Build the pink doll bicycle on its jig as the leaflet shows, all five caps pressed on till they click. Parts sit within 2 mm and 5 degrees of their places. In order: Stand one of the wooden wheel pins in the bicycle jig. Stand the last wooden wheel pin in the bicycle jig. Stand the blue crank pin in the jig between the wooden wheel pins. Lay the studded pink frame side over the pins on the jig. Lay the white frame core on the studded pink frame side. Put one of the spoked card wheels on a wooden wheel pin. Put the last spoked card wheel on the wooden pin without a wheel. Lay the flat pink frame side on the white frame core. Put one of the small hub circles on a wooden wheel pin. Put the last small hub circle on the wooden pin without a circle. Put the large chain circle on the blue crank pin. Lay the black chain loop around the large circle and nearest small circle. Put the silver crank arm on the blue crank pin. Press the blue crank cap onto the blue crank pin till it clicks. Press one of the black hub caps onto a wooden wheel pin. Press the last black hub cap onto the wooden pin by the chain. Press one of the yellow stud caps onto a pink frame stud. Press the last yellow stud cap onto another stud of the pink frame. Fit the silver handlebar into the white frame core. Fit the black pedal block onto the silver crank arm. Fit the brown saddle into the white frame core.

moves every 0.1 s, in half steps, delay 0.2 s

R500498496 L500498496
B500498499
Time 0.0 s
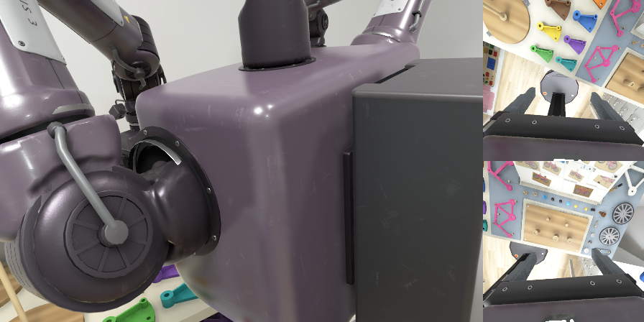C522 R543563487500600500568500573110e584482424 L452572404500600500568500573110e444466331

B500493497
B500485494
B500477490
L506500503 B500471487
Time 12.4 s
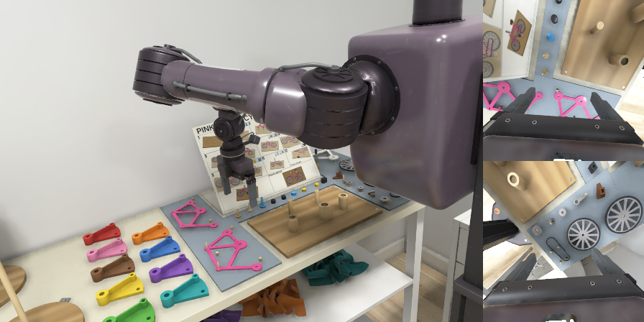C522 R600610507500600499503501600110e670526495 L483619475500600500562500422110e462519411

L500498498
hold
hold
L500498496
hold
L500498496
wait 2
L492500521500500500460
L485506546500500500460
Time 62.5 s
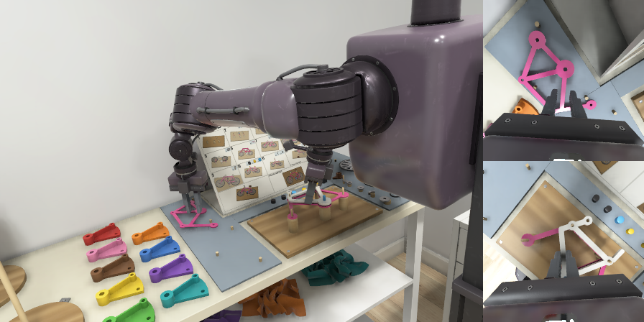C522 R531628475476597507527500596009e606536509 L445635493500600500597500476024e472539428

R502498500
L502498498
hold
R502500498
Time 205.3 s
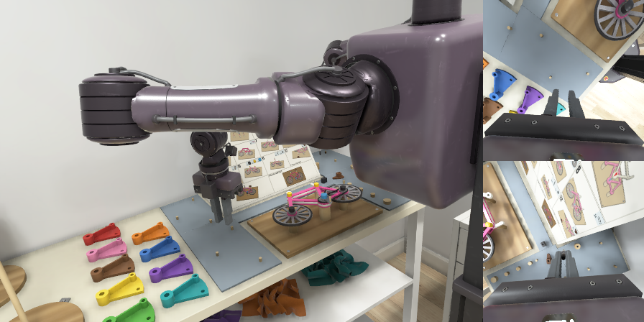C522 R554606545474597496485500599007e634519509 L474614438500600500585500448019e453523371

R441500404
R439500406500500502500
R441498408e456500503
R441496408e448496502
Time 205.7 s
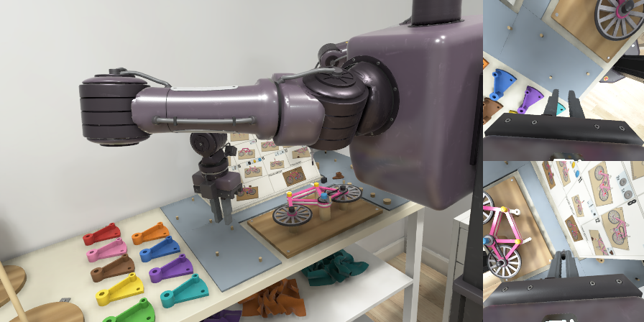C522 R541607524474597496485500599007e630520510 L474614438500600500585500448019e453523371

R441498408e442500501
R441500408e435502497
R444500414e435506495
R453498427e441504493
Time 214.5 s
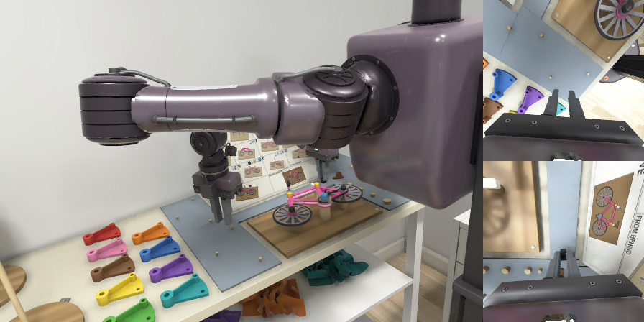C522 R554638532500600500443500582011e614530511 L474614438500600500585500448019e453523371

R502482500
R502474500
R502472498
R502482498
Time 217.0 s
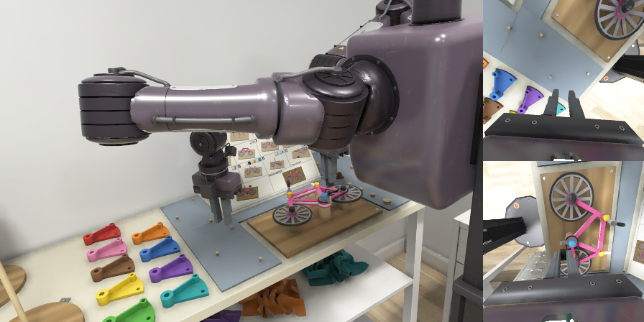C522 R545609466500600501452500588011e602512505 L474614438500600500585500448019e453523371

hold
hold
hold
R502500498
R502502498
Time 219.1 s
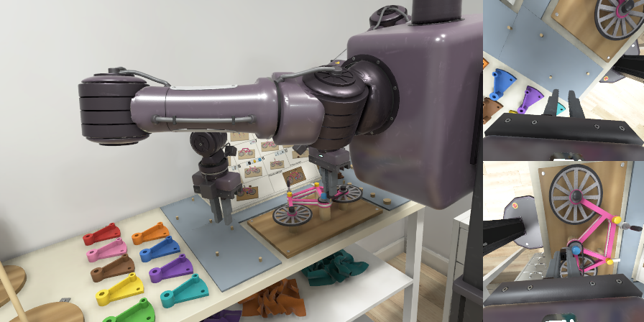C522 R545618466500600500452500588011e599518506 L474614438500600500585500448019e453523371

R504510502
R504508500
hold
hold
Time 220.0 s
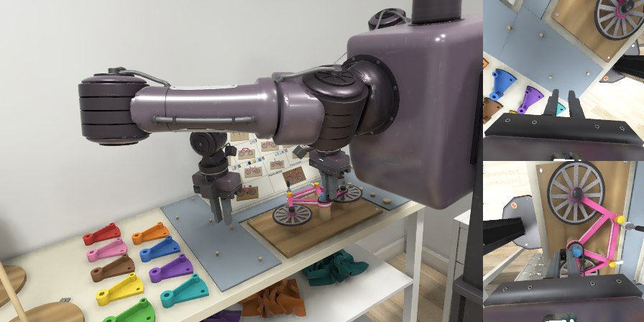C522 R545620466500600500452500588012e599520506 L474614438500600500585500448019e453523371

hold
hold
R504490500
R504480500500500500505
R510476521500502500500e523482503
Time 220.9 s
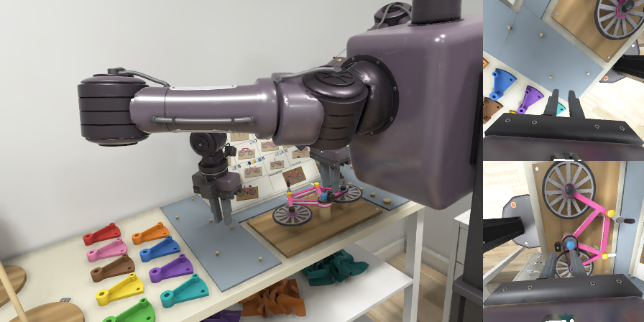C522 R548615474500600500455500589026e609515508 L474614438501600500585500448019e453523371

R536496599500508500500
R533500597500510500500
R533508597500510500500e536502500
R533516597502510500500
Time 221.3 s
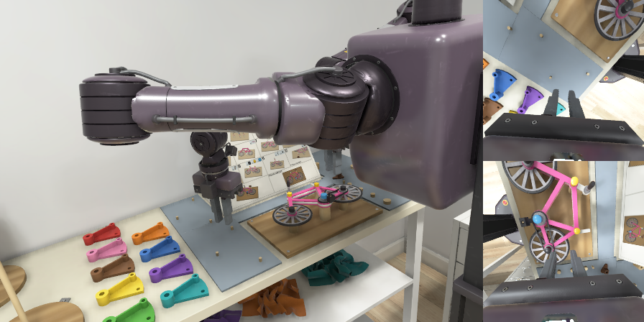C522 R555614496500600500460500592026e624515509 L474614438500600500585500448019e453523371

R533520597502510500500
R535528595500508500500
R533534593500508500500
R530544583502510500500
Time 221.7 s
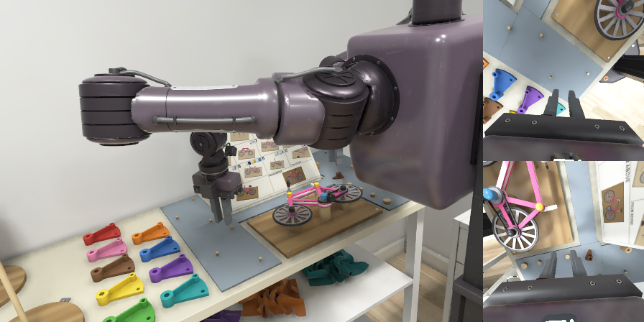C522 R562618518500600500467500595026e630518509 L474614438500600500585500448019e453523371

R524556570502508500500
R517558544502506500500e483530506
R508548519502506500500e482522504
R505530506
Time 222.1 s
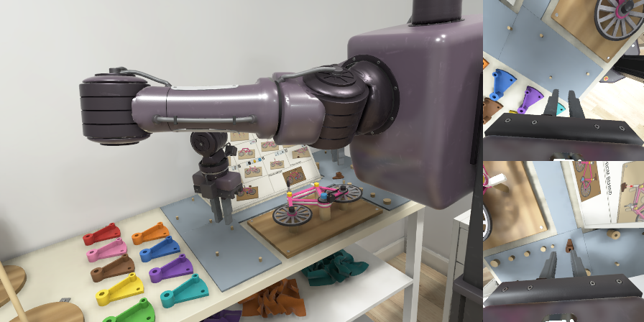C522 R568629536501600499473501596026e628524511 L474614438500600500585500448019e453523371

hold
hold
R500498498500500502500
hold
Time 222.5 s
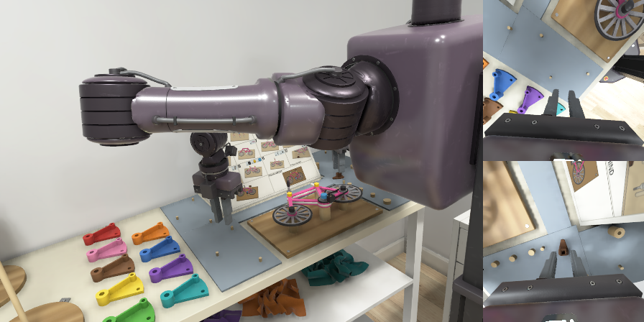C522 R569634537501600500475500597026e627526511 L474614438500600500585500448019e453523371

R502502498
R502512498500502500500
R500522500500504500500
R500522500
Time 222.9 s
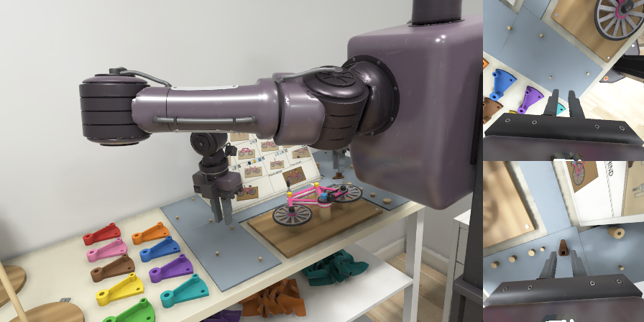C522 R569635537500600500475500597026e627527511 L474614438500600500585500448019e453523371

R502518498
hold
hold
R502498498500500500474
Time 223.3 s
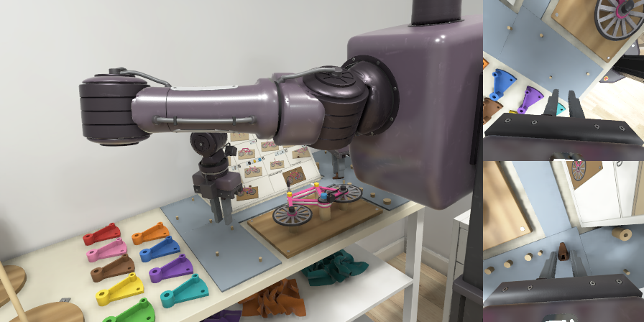C522 R568640537500600500477500597026e626529511 L474614438500600500585500448019e453523371

hold
hold
hold
hold
hold
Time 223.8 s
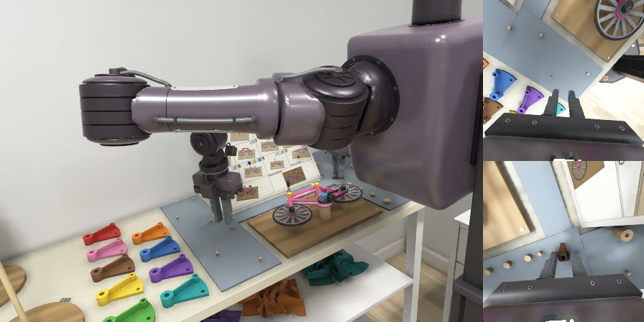C522 R568639537500600500477500597024e626529511 L474614438500600500585500448019e453523371

hold
R502494500
R502484500
R502476498
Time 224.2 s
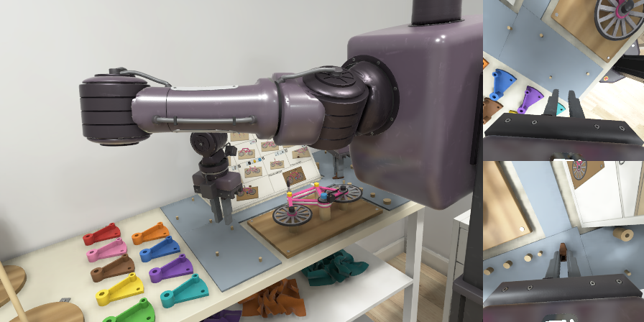C522 R568639537500600500477500597012e626529511 L474614438500600500585500448019e453523371

R502472498
R502478498
hold
hold
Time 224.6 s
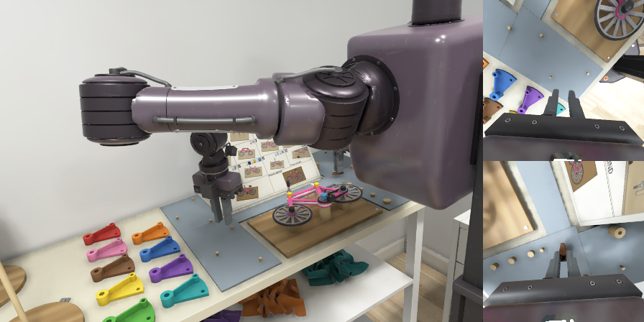C522 R568634537500600500477500597012e627526511 L474614438500600500585500448019e453523371

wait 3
R500498498
hold
hold
R502504496500522500500
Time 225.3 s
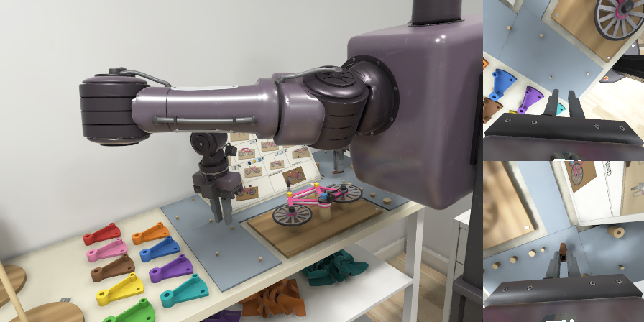C522 R568634537500600500477500597012e627526511 L474614438500600500585500448019e453523371

R501508494500544500500
R502506496500554500500
R500502498500560500500
R502502496500564500500
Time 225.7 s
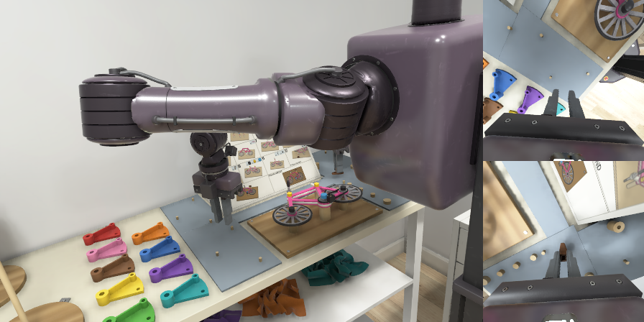C522 R568635537500600500498500600012e628529511 L474614438500600500585500448019e453523371

R502502498502564500500
R502502498500562500500
R502500498500564500500e498510502
R502500496500564500500
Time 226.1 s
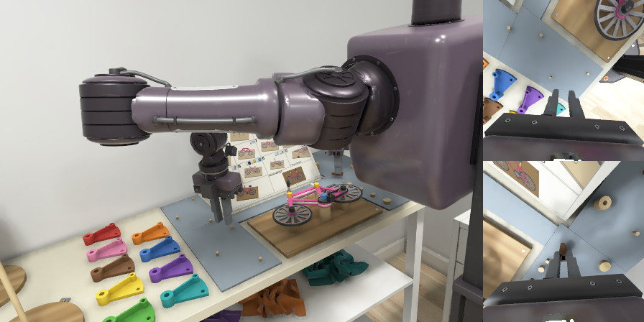C522 R568636536500600500545500589012e630533511 L474614438500600500585500448019e453523371

R500500496500562500500
R502504496500560500500
R502506498500554500500
R502510498500532500500
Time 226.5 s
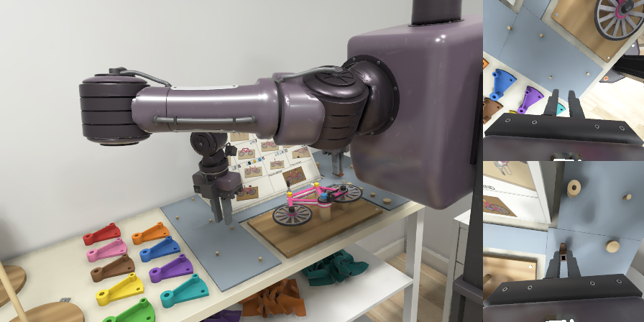C522 R568636536500600500582500558012e631536511 L474614438500600500585500448019e453523371

R502514498
hold
R502502498
hold
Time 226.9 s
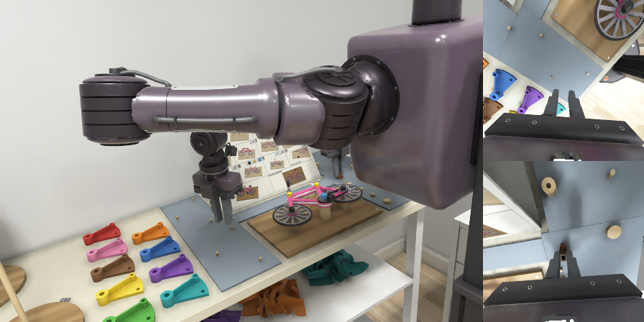C522 R568639536500600500592500540012e630538511 L474614438500600500585500448019e453523371

hold
hold
R502500500
R502502500
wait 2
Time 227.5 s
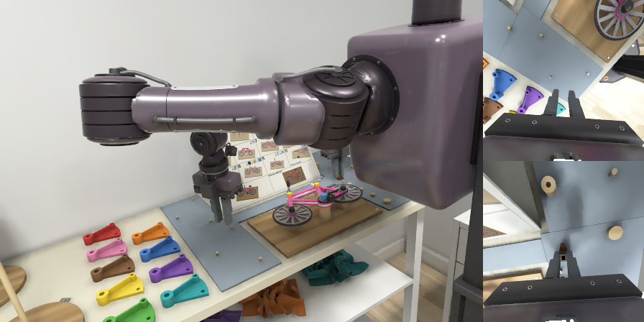C522 R568639536500600500591500541012e630538511 L474614438500600500585500448019e453523371

R500500498500502500510
hold
hold
R502500498
hold
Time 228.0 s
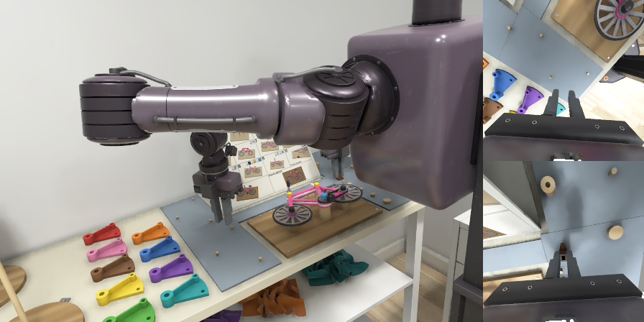C522 R568639536500600500592500540014e630538511 L474614438500600500585500448019e453523371

hold
R502492498
R502482498
R502470500
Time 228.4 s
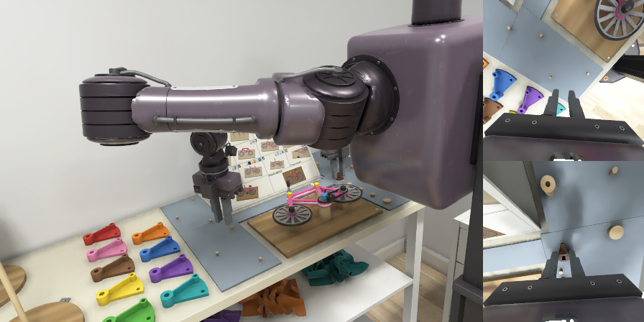C522 R568639536500600500592500540022e630538511 L474614438500600500585500448019e453523371

R502462500e500476500
R502466500504488504534e510478499
R505480506515470506500e524484497
R505492507519458512500
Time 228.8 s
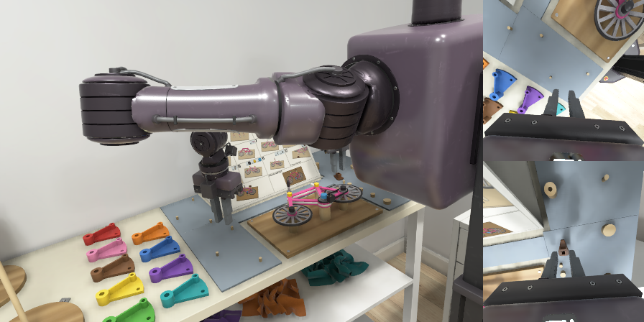C522 R568632536499600501590500543022e633534511 L474614438500600500585500448019e453523371

R501496508520450516500
R499496506520448518500
R498494504521448522500
R498494500517448524500
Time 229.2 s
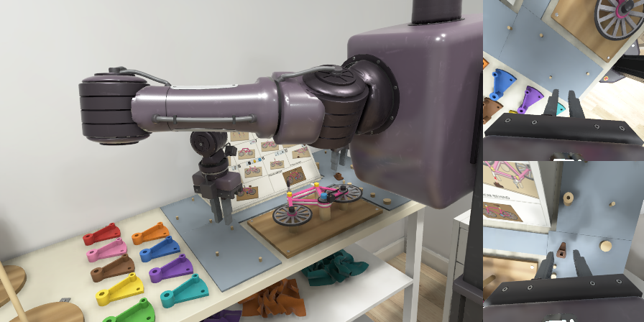C522 R568631538485598514569500572052e644533509 L474614438500600500585500448019e453523371

R496496500515448524500
R496494498513446525500
R496494496509446527500e540502481
R496494496505448528500
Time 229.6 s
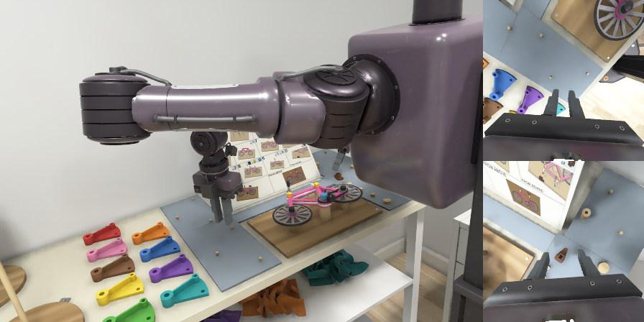C522 R567630538462591514535500594056e657534504 L474614438500600500585500448019e453523371

R496492496503448528500
R499492494501446528500
R499492492499446528500
R501492492495450527500
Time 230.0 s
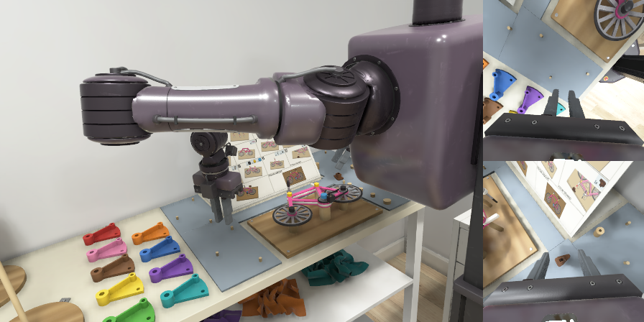C522 R566629538441581496494500600056e662535501 L474614438500600500585500448019e453523371

R503492492493454525500
R503492494496466519500
R502494496499484508500
hold
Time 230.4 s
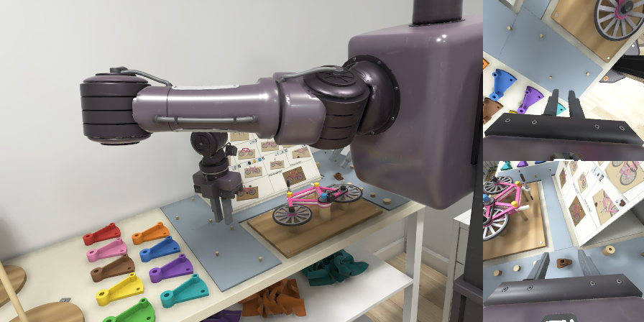C522 R566628537433569472461500592056e657537503 L474614439500600500585500448019e453523371

hold
hold
hold
hold
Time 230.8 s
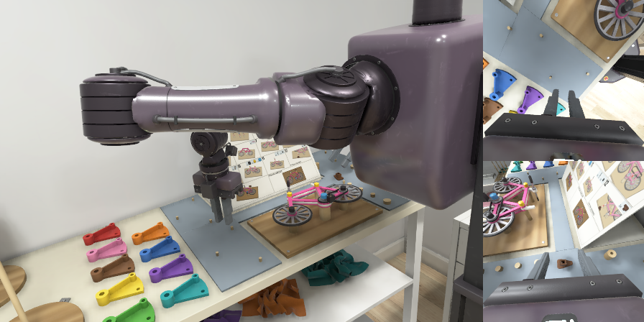C522 R566627536433568471460500592056e657537504 L474614438500600500585500448019e453523371

R498500498
hold
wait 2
R502514498
R502532498
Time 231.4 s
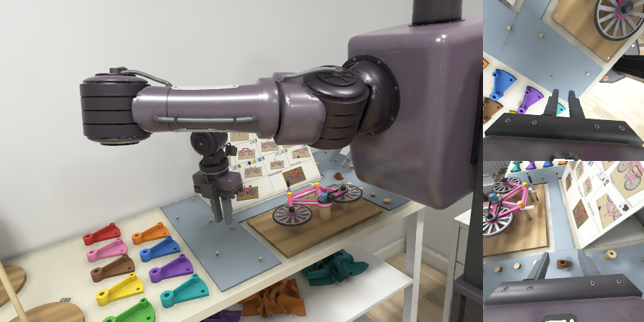C522 R566628536433568471460500592056e656537504 L474614438500600500585500448019e453523371

R502540498
R500540498
R502536498
R502530498e481510506
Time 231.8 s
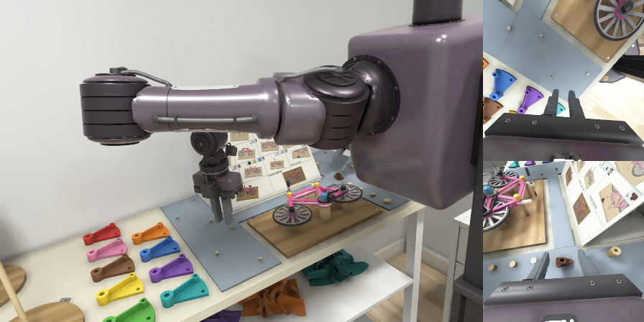C522 R566635536433568471460500592056e653541505 L474614438500600500585500448019e453523371

R502516498
hold
hold
R502500498500500500460
